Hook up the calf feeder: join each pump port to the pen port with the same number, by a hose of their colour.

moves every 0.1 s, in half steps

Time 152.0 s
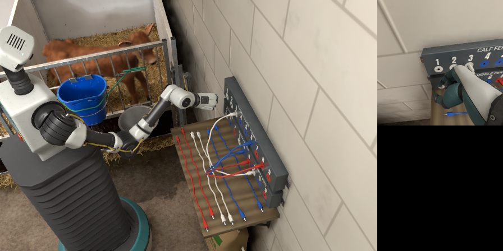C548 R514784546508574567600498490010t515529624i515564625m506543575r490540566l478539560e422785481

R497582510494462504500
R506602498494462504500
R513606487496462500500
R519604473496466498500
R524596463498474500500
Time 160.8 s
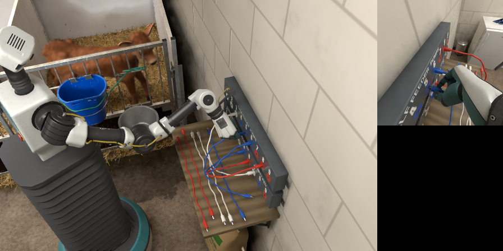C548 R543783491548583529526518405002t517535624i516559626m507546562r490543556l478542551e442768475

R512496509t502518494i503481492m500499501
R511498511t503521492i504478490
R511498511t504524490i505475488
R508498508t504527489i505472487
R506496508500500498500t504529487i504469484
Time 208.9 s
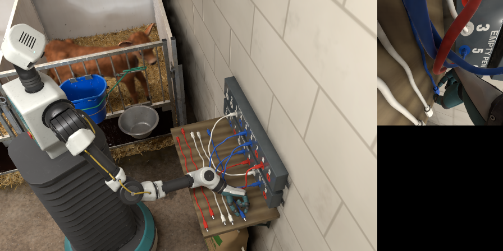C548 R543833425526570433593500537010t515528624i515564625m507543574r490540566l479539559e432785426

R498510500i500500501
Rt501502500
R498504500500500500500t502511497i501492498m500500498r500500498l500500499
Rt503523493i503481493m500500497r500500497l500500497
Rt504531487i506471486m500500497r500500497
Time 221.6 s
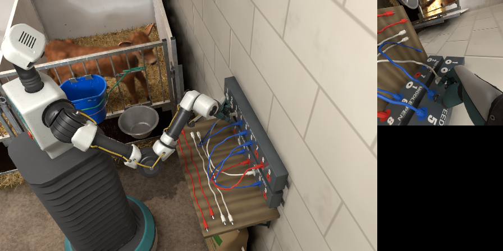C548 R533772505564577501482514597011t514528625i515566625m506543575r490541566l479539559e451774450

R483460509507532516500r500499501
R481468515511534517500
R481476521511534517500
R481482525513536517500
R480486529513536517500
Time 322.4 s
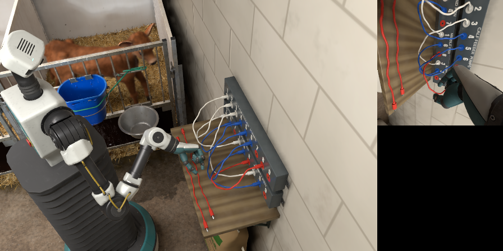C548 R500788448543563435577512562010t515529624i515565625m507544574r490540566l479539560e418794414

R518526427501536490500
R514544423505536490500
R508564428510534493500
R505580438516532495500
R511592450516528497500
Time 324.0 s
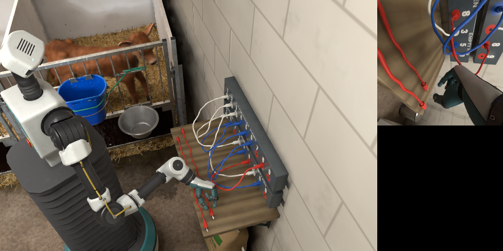C548 R511822427520569431596500528010t515529624i515565625m507544574r490540566l479539560e415790405

R502522506
R504544508500498500500
R502552508
R500542504
R498532502
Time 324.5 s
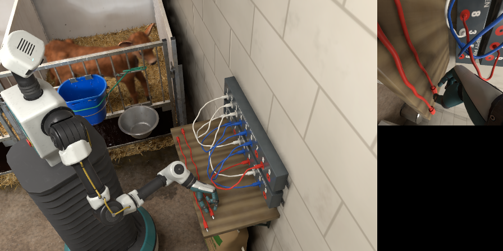C548 R511831428520569431596500528010t515529624i515565625m507544574r490540566l479539560e413793409

R498522502
R500512502
Rt501500500
Rt501505500i500495500
hold
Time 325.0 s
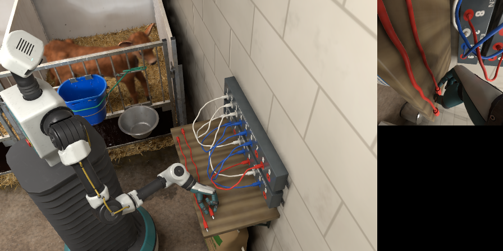C548 R511833428521569431596499529009t514529625i515564625m507544574r490540566l479539560e412794411

Rt501506500i501495500
Rt501505500i501493500
Rt501505500
Rt501502499i501496499
Rt502514495i503485494m500500499r500500498l500500499
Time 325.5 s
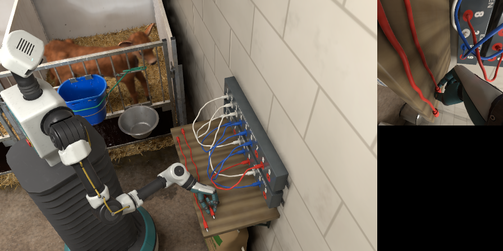C548 R512833428522569431596499529003t514534625i515561627m507544574r490540566l479539560e412794411

Rt503525489i505473487m500500497r500500497l500500497
Rt504532485i507465482r500500497l501500497
Rt504530486i507465482m500500497r500500497
Rm500500497r500500497l501501497
Rm500500497r500500497
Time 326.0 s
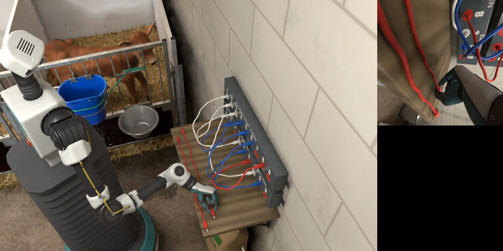C548 R512833428522569431596499529000t514538624i515561626m507544571r490540562l479539556e412794410

Rm500500497r500500497l500500498
Rm500500497r500501497l500500498
R494498498
R492480496m500500497r500501498l500501498
R495454486
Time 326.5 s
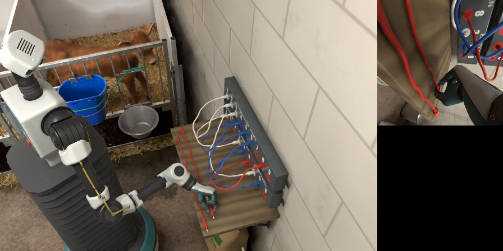C548 R511832428521569431596500529000t514537624i516560626m507544566r490541558l479540553e412794409

R497424472t503523490i505472487m500500497r500501498
R498414456498502500500t502515494i503480492l500501499
R497416440492506500500t502513496i503482494m500501498r499501499
R502424430484510499500r499501499l500501499
R510430424474512497500t502514495i503483494r499502499
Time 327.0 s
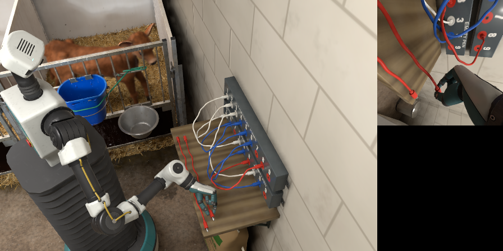C548 R511814415519566427597500526002t514535624i517559626m507545562r490542556l478542551e421776389

R527444433470506500500t503519493i503481492r500501500
R545460446470496508500t503518494i502483493r500501500
R556480467475484515500t503516495i501484494
R555496489485476519500
R548506503493470522500t503518494i502483494
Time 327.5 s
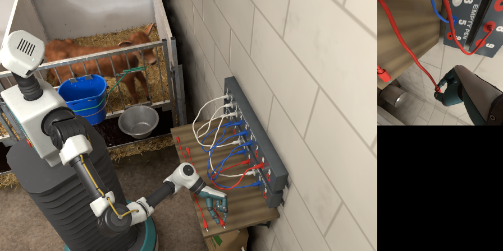C548 R521806403520550416594514530002t515535624i516559626m507545562r490543556l478542551e429765385

R544510510497468524500t503521492i504480492m500500501
R539512512497468524500t504524490i505476489
R537512514499468522500t504527488i504473487
R533512514501468520500t504529487i505470485
R533512514503468520500t505532484i507468483
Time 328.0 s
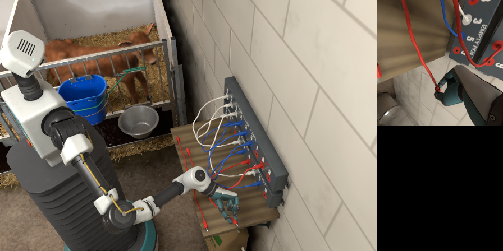C548 R532809405532554422578532554001t515536624i516559626m507545563r490543556l478542551e433762386

R531512516503466520500
R531510516505466518500
R527508517505464516500t505531485
R525506519505464514500
R523504521507464510500
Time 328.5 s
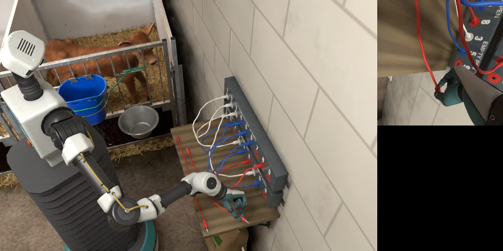C548 R541813410544562435553540575001t515536624i516559626m507545563r490543556l478542551e437760388

R521504523508464508500t504529487i506470485
R519502525508462506500t504530486i506469484
R515502527508462504500t504523491i505475489m500500499
R513498529508460502500t502518493i503481492
R513496529506460500500t502514495i503484494
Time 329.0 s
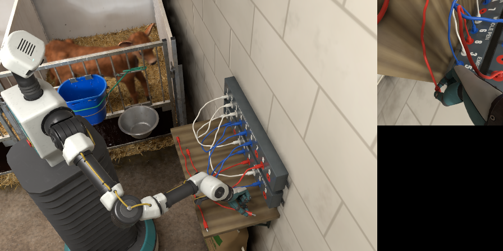C548 R546815416559569457524537590001t515536624i516559626m507545562r490543556l478542551e440758389

R510494531504460500500t502515495
R508496532502462500500
R506498536502462500500
R508500538500462500500
R512502537500464500500
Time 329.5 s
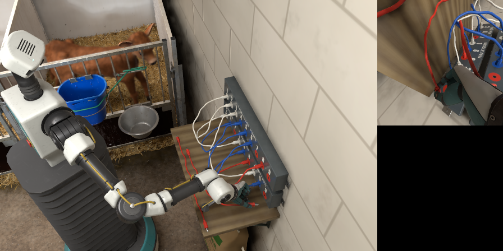C548 R550815425569569480493535594002t515535624i516559626m507545562r490543556l478542551e444759393

R516504535500468502500
R519504529500476502500
R517502523500484502500
R509500515
hold
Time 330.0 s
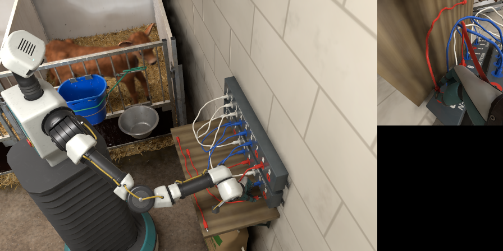C548 R554816432571570493475534591002t515535624i516559626m507545562r490543556l478542551e449764405

R498496502498500500500
hold
hold
R496496500
hold
R498496500500498498500
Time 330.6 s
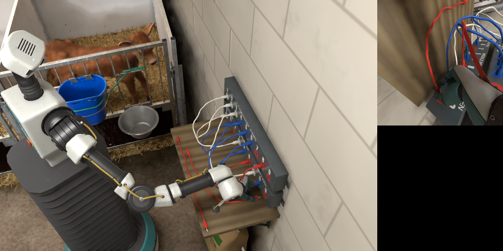C548 R554816433571570493475534590002t515535624i516559626m507545562r490543556l478542551e450764406

R502494500502496494500
R508494500502494492500
R512494503
R512496507
R512496507
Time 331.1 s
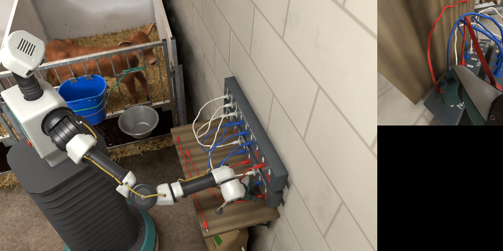C548 R557816433574568496474534590002t515535624i516559626m507545562r490543556l478542551e451764408

R512496507
R510494505
R510492505500500498500t501517494i502482493m500500501
R512492505t501520492i503479491
R514494505t501523491i504476490
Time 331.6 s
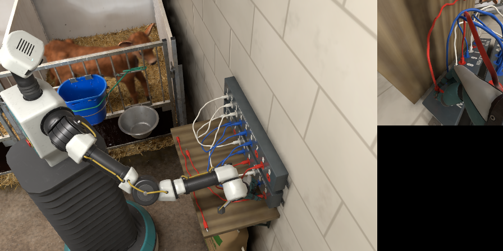C548 R559816434573568496473534590002t517535624i516559625m507545563r490543556l478542551e454764413

Rt501526489i505473488
Rt502529487i505470485
Rt502532485i504468483
hold
hold
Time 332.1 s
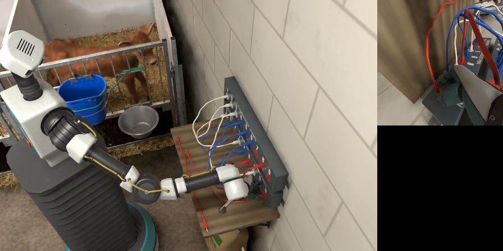C548 R560816434574568496473534590001t516536624i517559626m507545563r490543556l478542551e454764414

R502494502t501517494i502483493
Rt501500500i501500500
Rt500498500i500502500
R498496500t500496500i500503500
R488498497500502502500
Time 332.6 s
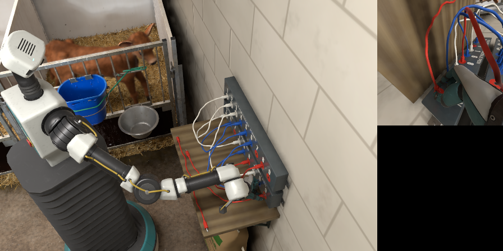C548 R561816434574567496474534590006t517533624i517563626m507545563r490543556l478542551e454764414

R476496495498504504500
R470496494498504504500
R470496494500504504500
R480496497m500499502r500499502l500499501
R490496499t499499500i499500500m500499506r500498504l500498504
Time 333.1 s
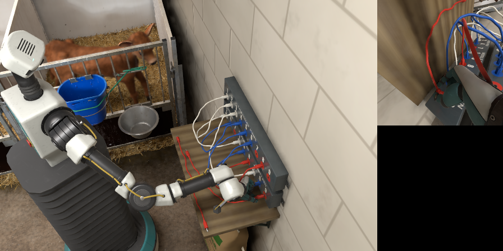C548 R555816432572570493475534591007t517532624i517563626m507545563r490543556l478542551e450764407

Rr500496505l501497504
Rt499504500i500495499m499500509r500498508l501498508
Rt499504500
Rt499504500i500496500
Rt500504499i500495499m500500501l500501500
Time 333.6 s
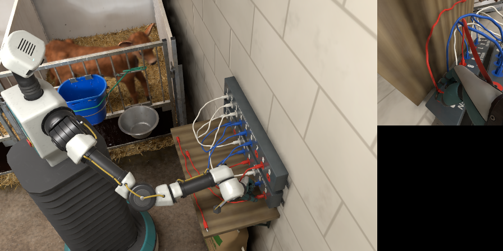C548 R555816432571570493475534591001t515535624i516559625m506544574r490540566l479539560e450764407

Rt501511496i502488496m500500497r500501498l501501498
Rt502520492i504479491r500500497l501500497
Rt502520492i504479491m500500497r500500497l501500497
R498496502t501518493i501481492m500500497r500500497
R500496502t500513495i499486494m500500497r500500497l500500498
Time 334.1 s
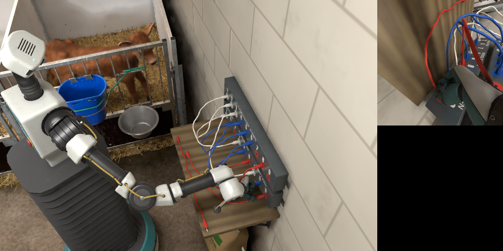C548 R556816433571570493475534591000t517538623i519556625m506544570r490540562l479539556e450764407

R506494504t501514495m500500497r500500497l500500498
R508496504t499509497i498490496m500500497r500501498l500501498
R512494505t500510497i500489496
R518492507t501511496i501488495
R522490507t501512496i502487495r500501499
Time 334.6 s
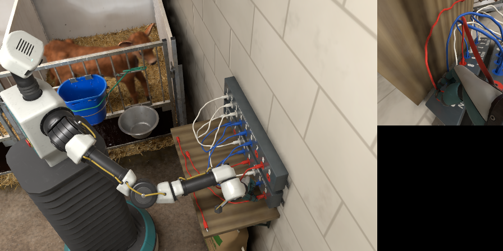C548 R557816433571570493475534591000t518538623i516556625m506544566r490541559l479540554e452764410

R524492509t500513496i503486495
R526492509t498514495i503485494m500500499l500500499
R528492509t498515494i502484493
R530492510
R532492510t497517493i502482492m500500499r500501499l500501499
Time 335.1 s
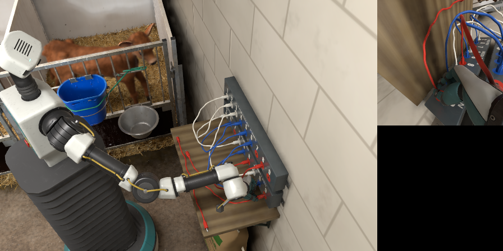C548 R557816433569572494474534590000t520539623i517556624m506544565r490542558l478540553e455764415

R532490510
Rt497519492i502480491m500501498r499501499
Rt495520492i499479491r499500499l500500499
R526494507
Ri504479491r500500499
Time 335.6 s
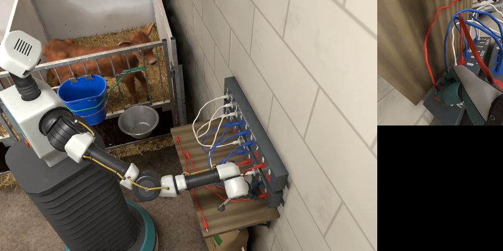C548 R558815434570571494473534590000t521539623i516555624m506545563r490543557l478541551e456763417

hold
Rr500501499
R522496505t497517493i503482492r500501500
R514498503t495506498i500493497m500499504r500500503l501500502
R506498500t494494501i499505500m500497506r500498507l501498507
R500498500t493489502i498509501m500499505r500497508l500499505
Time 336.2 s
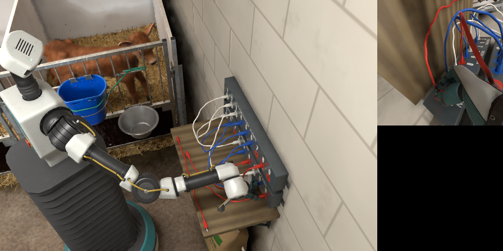C548 R559816434571570494474534591000t518537623i517556624m506543568r490541561l478540556e455764415

R490488501t495488502i498511502m500500503
R478472505t497492501i497512502m500500502r500499503l500500502
R472462499t499498500i498505500m500500502
R477460483500500500500i500499500m500500502
R484462455502504504500t501501500m500500502l501500501
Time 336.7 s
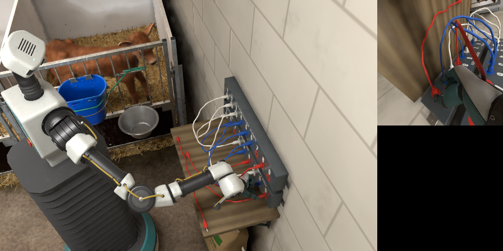C548 R555810433571570493475534591012t514528625i515567625m506543571r490540566l478540558e450761403

R486464429505510510500m500500502
R482454425511518517500m500500502
R481436437517522523500m500501502l500499501
R480416461519524525500
R477408479519524527500
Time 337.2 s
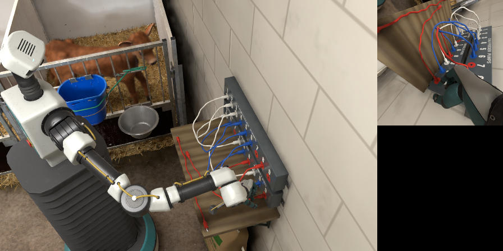C548 R551795417557582492487519597011t515528625i515565626m506544574r490540566l478539560e450745392

R472408495517524529500
R470412506517524529500
R465424520514522531500
R458444534512520533500
R451460550512520535500
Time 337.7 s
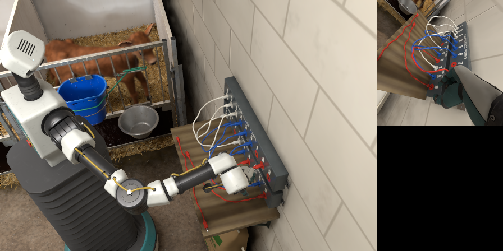C548 R542778421532595494502505600011t515528625i515565626m506544574r490540566l478539560e450733388

R449472557510520535500
R445482563508520534500
R445490565508522532500
R442496567506524532500
R442500571506526532500
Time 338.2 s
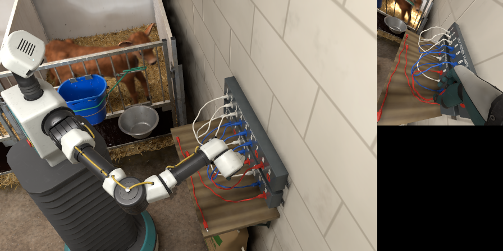C548 R528776437502600497520502598011t515528625i515565626m506544574r490540566l478539560e450730387

R442504575504526532500
R442508577504526530500
R440510579502528530500
R440510579503530528500
R438512581503532526500
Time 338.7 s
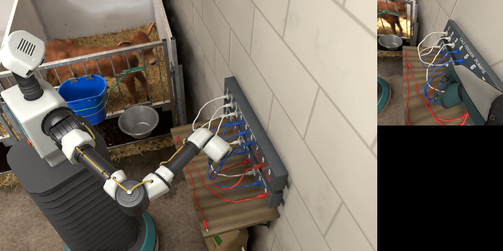C548 R513778456477597503542508590011t515528625i515565626m506544574r490540566l478539560e449734387

R436516583501534524500
R436520583501534522500
R438522583503536520500
R440528581505536518500
R444534577509538515500
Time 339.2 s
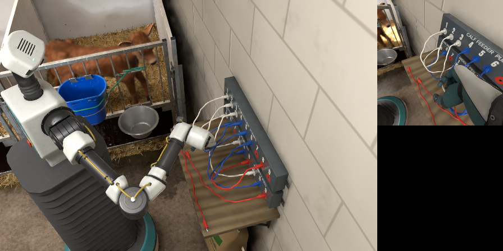C548 R497785477462591514565515574011t515528625i515565626m506544574r490540566l478539560e448747390

R452540570513538511500
R461546560518536507500
R467550550520534505500
R474554541524534501500
R476554531526532501500
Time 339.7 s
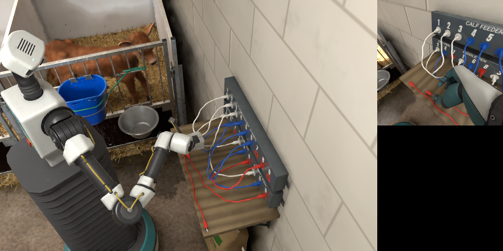C548 R489796490465586538583510555011t515528625i515565626m506544574r490540566l478539560e438767394

R475556521528530499500
R475566513528526501500
R476582509528522501500
R482590507520516501500
R492582506510510501500
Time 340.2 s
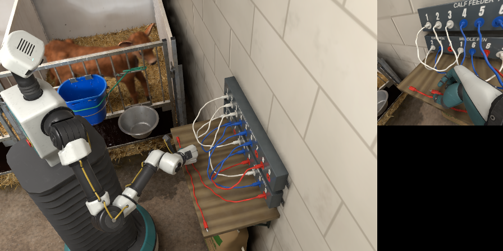C548 R483816494475573563593500537011t515528625i515565626m506544574r490540566l478539560e417784396

R500562506
R504542504
R504524504
hold
hold
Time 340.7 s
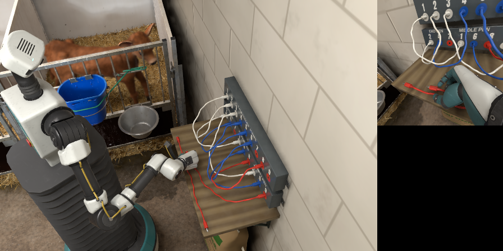C548 R484824495476573564593500536011t515528625i515565626m506544574r490540566l478539560e412790402

hold
R503504516
R508512530498498500500
R512518543498496500500
R512518541
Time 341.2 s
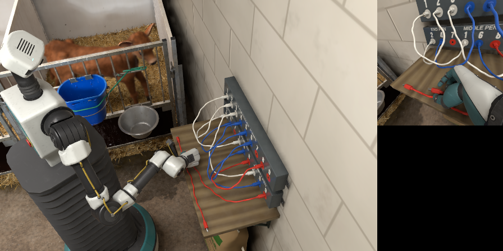C548 R486827500474573563593500537011t515528625i515565626m506544574r490540566l478539560e411794409

R511520527
R507520512
R510514505
R512504505
R516498509
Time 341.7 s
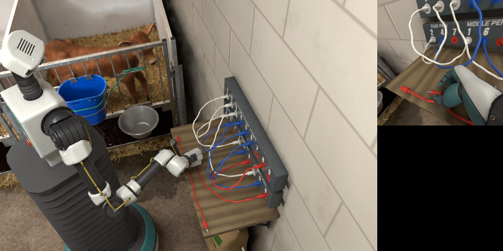C548 R489831503474573563593500538011t515528625i515565626m506544574r490540566l478539560e412796416

R514498509
R504502504
R494508500
R490516497
R492518498t499501500
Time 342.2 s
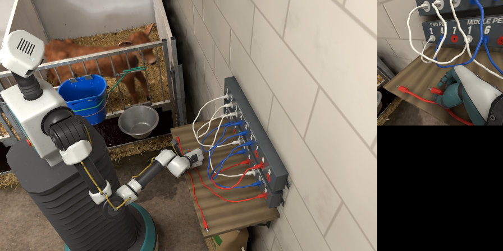C548 R489833503475573563593500537011t516528625i515565626m506544574r490540566l478539560e412797418

R496512500
hold
Rt498506500i500494500
hold
Rt498506499i500493499
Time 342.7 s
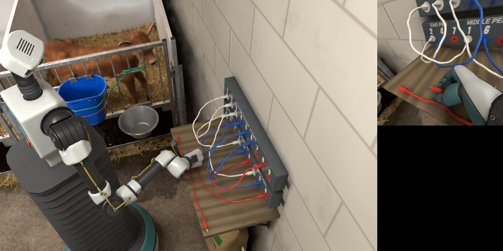C548 R489833503475573563593499537006t517533625i516563626m506544574r490540566l478539560e412797418

Rt498507499i500491499
hold
Rt499505498i501492497
Rt501518493i504480492m500500497r500501498l501501498
Rt503529487i506469485r500500497
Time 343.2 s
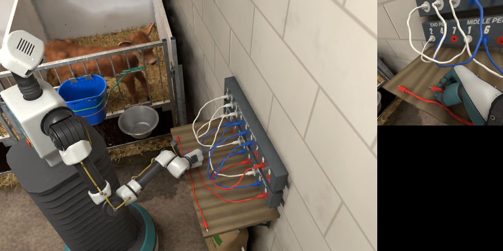C548 R489833503475573563593499537001t517536624i517560626m506544573r490540565l479539559e412797418

Rt502532485i505467483m500500497r500500497l501500497
Rm500500497r500500497l501500497
Rm500500497r500500497
Rm500500497r500500497l500500498
Rt502531485m500500497r500500497l500500498
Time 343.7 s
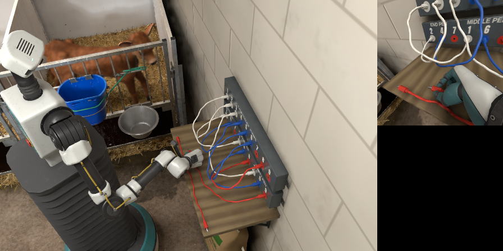C548 R489833503475573563593499537000t517536624i517559626m507544568r490540560l479540555e412797418

R496504500
R496490500m500500497r500501497l500501498
R494468500498504502500
R488436499500512502500t503528487i505470485m500500497l500501498
R478414497500518502500t502520492i503477490r500501499
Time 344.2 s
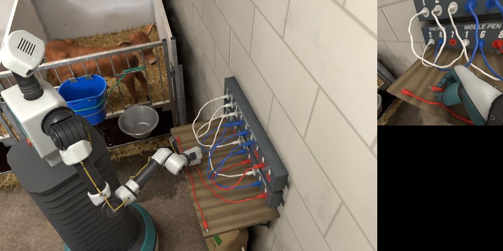C548 R488825503477573564595501532001t516536624i516560626m507544564r490541557l478541552e411796416

R468402490500526504500t501514495i502483494m500501498r500501499
R467402484498534506500t502517494i502480492r500501499l500501499
R477408481496538504500t503521492i501477490r499502499
R491414478496538502500t504524490i504474488
R505422476496538502500t505527488i503471486
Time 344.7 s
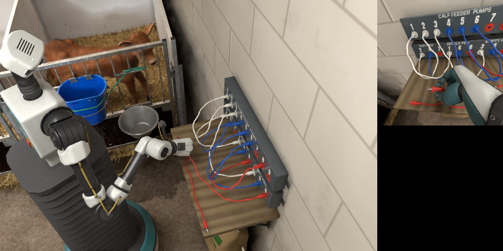C548 R483803498495574567600504503001t514536624i518559626m507545562r490543556l478542551e406797413

R515430477494538502500t506530486i502468483
R523438477494538502500t507532485
R527446477494538502500
R534452472494538502500i506468483
R536456466492536502500
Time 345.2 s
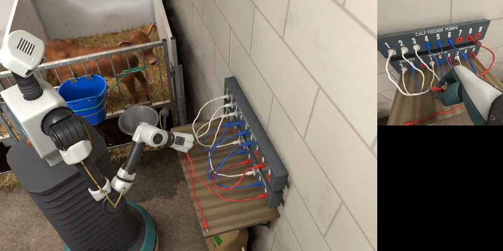C548 R491789490515577561595505470001t515536624i516559626m507545562r490543556l478542551e410799424

R540458456492538502500
R545460450492538500500
R549464446494538500500t507529487i506471486
R553468443494538500500t507527488i505472487
R559472437498538500500t505520492i504480492
